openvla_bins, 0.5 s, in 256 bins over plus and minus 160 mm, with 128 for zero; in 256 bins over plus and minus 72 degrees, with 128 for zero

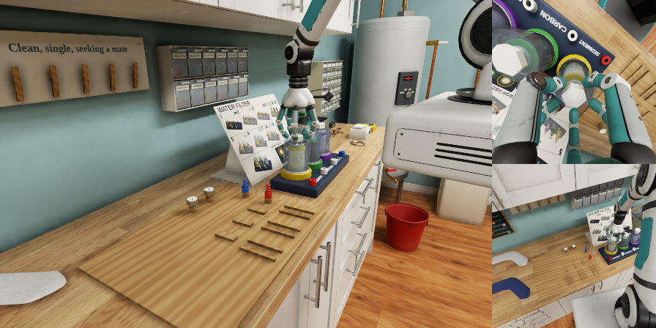R 168 -99 986, 3 94 33, -80 22 -55, 52, tips 0 -34 147, 33 -11 146, 20 28 146, -20 27 147, -33 -10 147. Base. Camera 416, -3 -94 -33

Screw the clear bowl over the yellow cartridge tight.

128 131 129 128 128 128 54 128 135 128 123 130 128 125 123 129 132 123 128 134 130 128 128 128 128
